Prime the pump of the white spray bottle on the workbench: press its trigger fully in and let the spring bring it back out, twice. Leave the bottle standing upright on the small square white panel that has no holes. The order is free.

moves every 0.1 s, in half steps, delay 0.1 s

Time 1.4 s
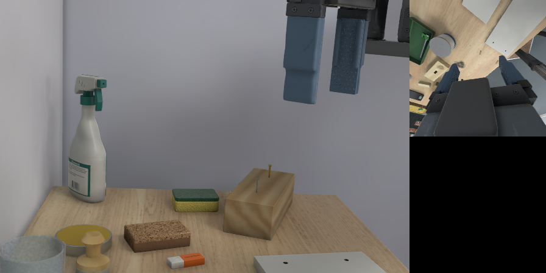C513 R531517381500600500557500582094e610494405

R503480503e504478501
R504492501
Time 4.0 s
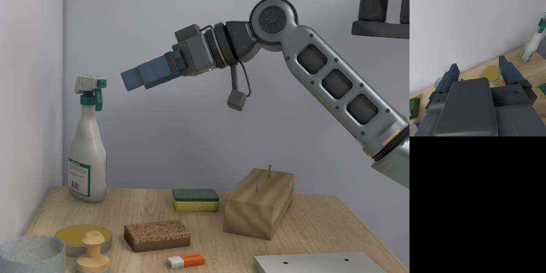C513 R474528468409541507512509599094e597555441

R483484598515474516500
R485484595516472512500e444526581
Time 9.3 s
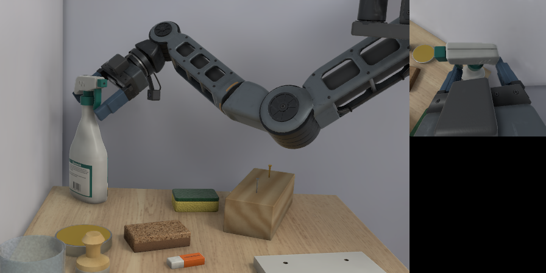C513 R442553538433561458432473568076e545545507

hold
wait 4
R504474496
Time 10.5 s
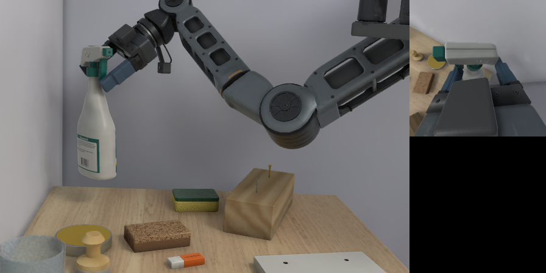C513 R447536529431563464437474573075e544543500

R550478413499520504500e553546431
R552488415500520503500e558546437
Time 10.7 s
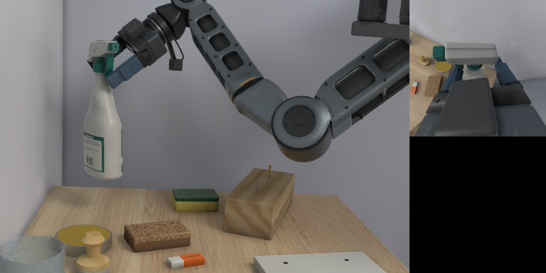C513 R453534519429563469443474578075e548547492

R555488412500520503500e561542440
R555490412499522501500e564540445
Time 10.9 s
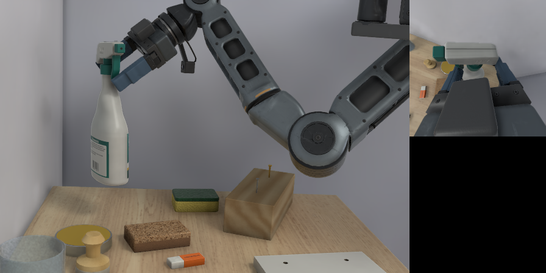C513 R459533508426563477451473583075e558555482

R553490410499522501500e566536449
R552490412500522503500e563530455
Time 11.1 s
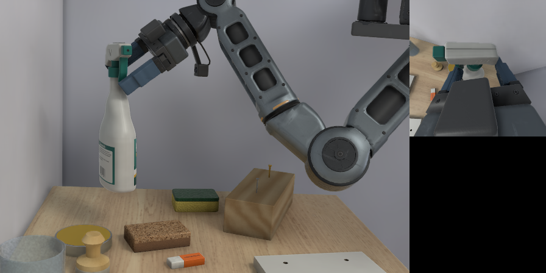C513 R464533500425563482457473586075e562557479

R552490412500522503500e563528458
R552490409500522503500e558522461
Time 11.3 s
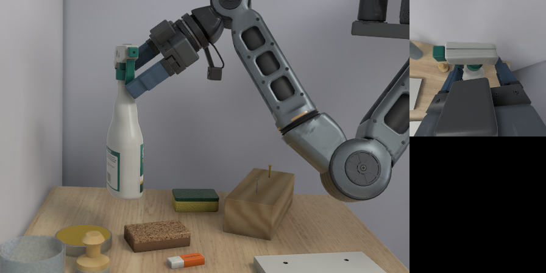C513 R469533490423563489464472589075e569560474

R549488412500522503500e554516463
R552490412499522501500e551512465
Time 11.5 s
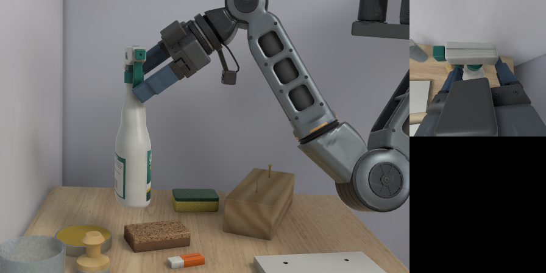C513 R474533480422563496472471592075e575563470

R552490412499524501500e547508464
R550492410499524501500e542504463
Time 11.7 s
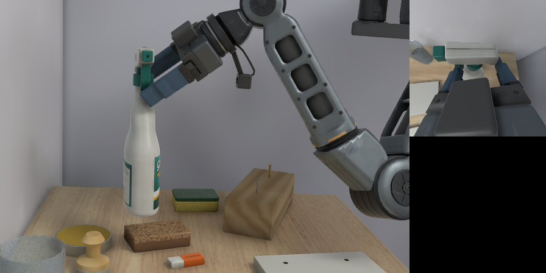C513 R481533468422563506483471594075e583564464

R549490409499522501500e538498462
R550490408499520501500e535494462
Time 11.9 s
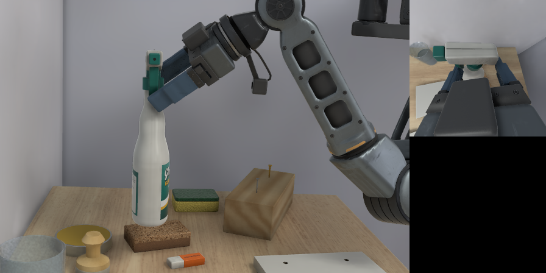C513 R485533461423563511490471595075e585565462

R549490409499520501500e531490461
R548492410499520501500e528486458
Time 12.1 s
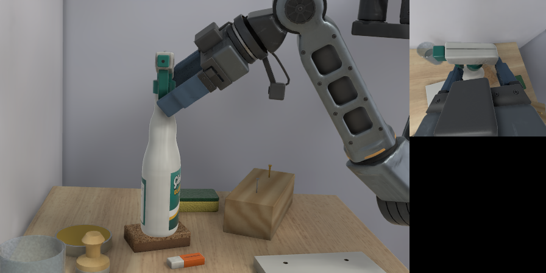C513 R490532451424563517498471596075e589564457

R549492406500520500500e525482455
R549494406500520500500e524480457
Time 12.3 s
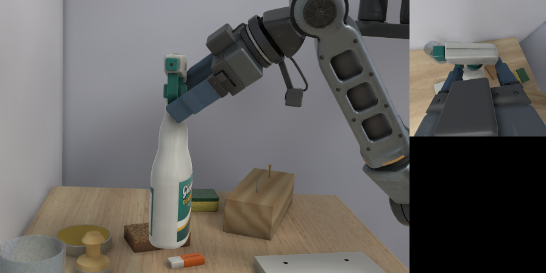C513 R495532441426562524506470595075e592562453

R548498410500518503500e524480459
R545508413500516503500e524482465
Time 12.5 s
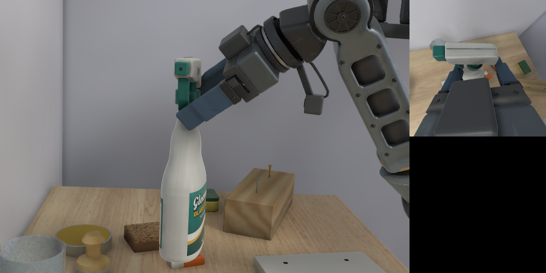C513 R500533431428562530513469594075e595560448

R541522421499514501500e520486472
R529534445499512501500e517496488
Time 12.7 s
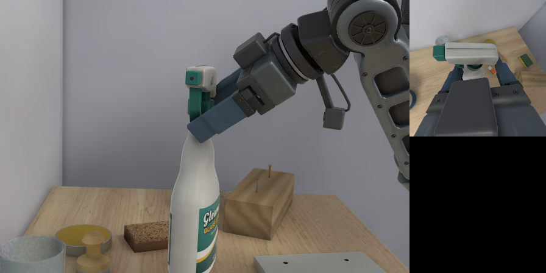C513 R505536419430562536521470593075e598557443

R519538471500508500500e513504501
R510522490e507504504
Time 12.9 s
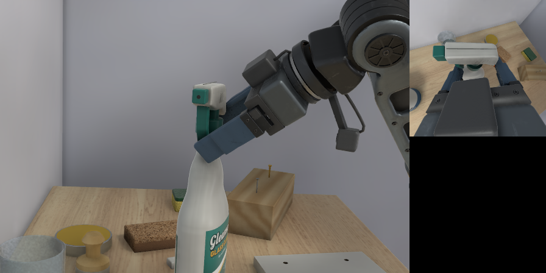C513 R507541416431562538524470592075e600557443

hold
hold
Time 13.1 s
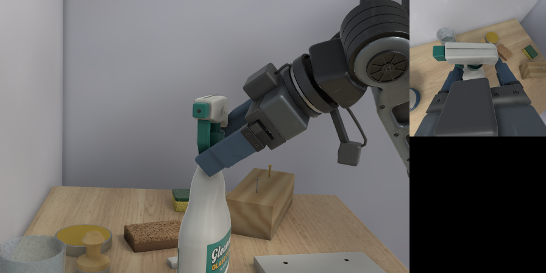C513 R507542416432562538524469592075e600558443

hold
R503510500500500503500
R503524500
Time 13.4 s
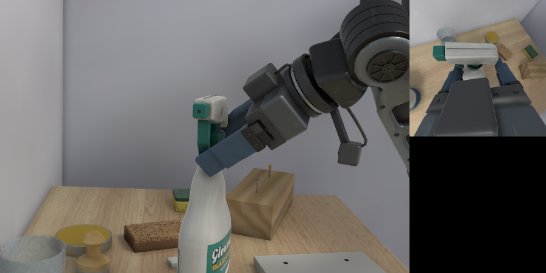C513 R507542416432562538524470592075e600558443

R504526501
R503518500500500500519
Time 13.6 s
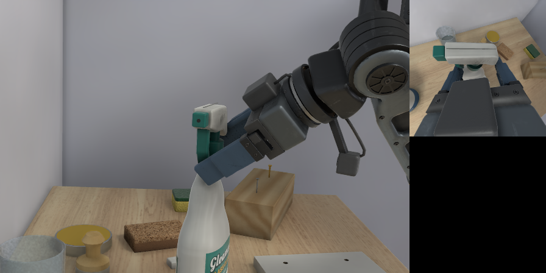C513 R507546416431562538524470592075e601559445

R503508500
hold
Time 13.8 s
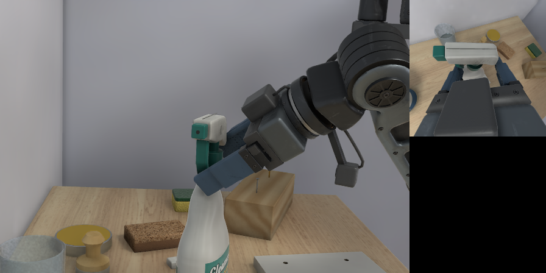C513 R507549416432562538524470592075e601560446

hold
hold
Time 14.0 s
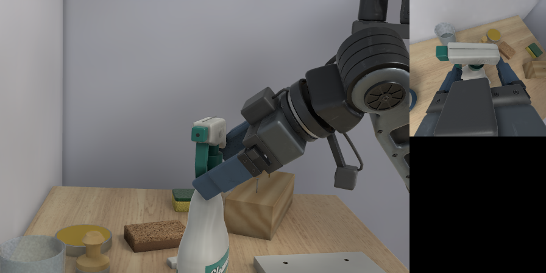C513 R507549415431562538524470592088e601560446

hold
hold
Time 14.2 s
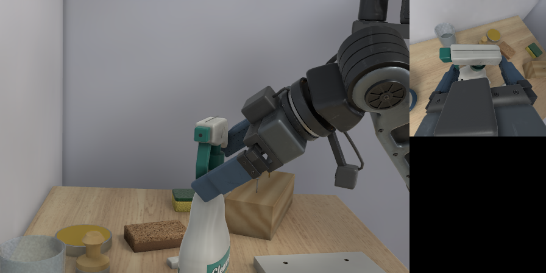C513 R507549416431562538524470592094e601560446

hold
hold
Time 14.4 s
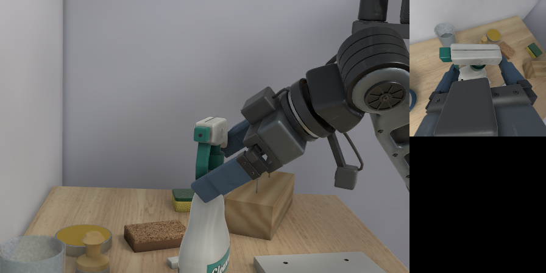C513 R507549416431562538524470592094e601560446

hold
hold
R504496501500500500469
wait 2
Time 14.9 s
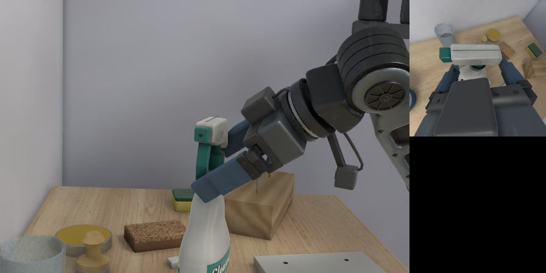C513 R507549416431562538524470592094e601560446

R503496500
hold
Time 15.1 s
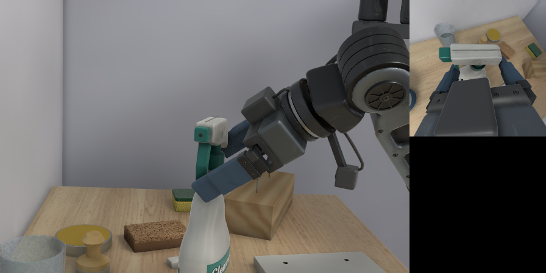C513 R507549416432562539524469592086e601560446

R501498499499500501500
R503498500
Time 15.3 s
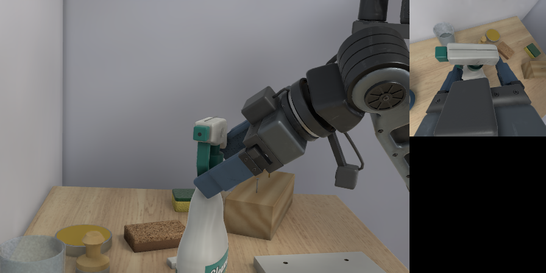C513 R507549416432562539524468592076e601560445

hold
hold
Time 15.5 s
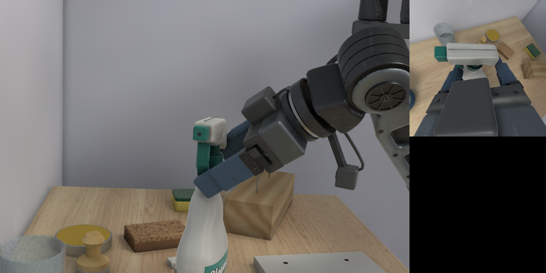C513 R507549416432561539524468592076e601560445

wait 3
R501498501497500500518
hold
hold
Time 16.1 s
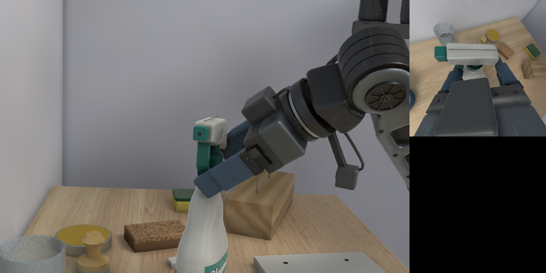C513 R507549416432562539524468592076e601560445

hold
hold
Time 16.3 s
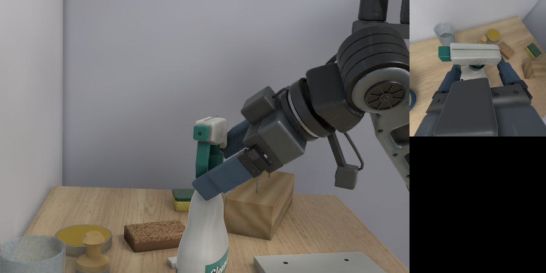C513 R507549415432562539524469592090e601560445

hold
R510490495
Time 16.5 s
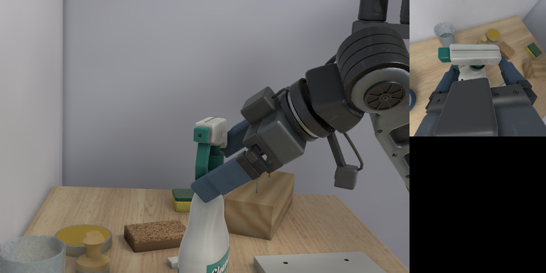C513 R507549416432562539524469592094e601560446

R531472485
R550454473
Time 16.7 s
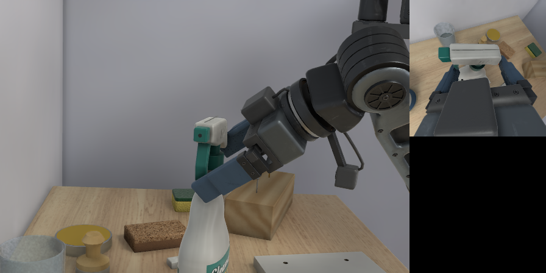C513 R507549415432562539524469592094e601560445

R567440466e535476459
R576434462e561464442
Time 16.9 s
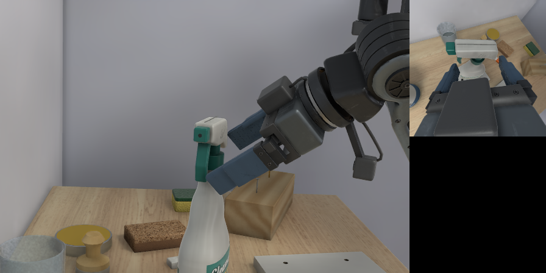C513 R512544412431562538524469592094e603559443

R580432457e567458439
R569438463e538466459
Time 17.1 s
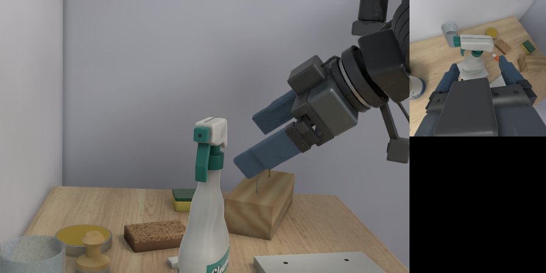C513 R520537408431562538524470592094e609555437

R540464480
R514488497
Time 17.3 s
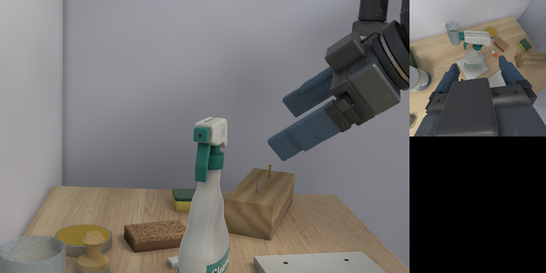C513 R528530403431562538524470592094e614551432

hold
hold
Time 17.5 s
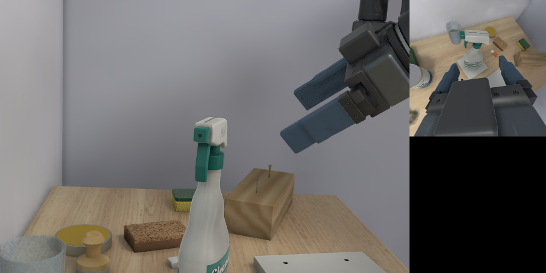C513 R529529403431562538524469592094e614551432

hold
hold
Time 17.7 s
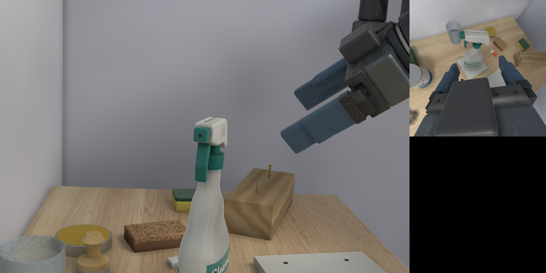C513 R529529403431562538524469592094e614551432

hold
hold
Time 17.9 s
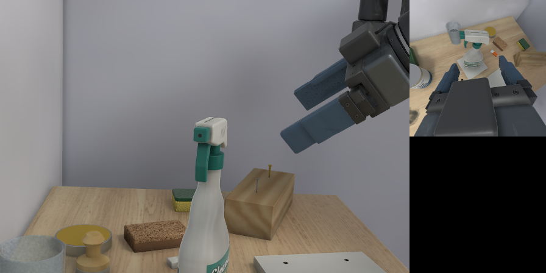C513 R529529403431562538524469592094e614551432

hold
hold
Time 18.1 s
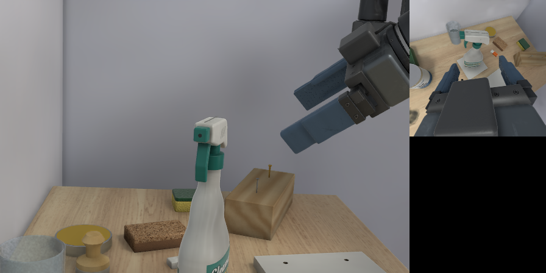C513 R529529403431562538524469592094e614551432

done
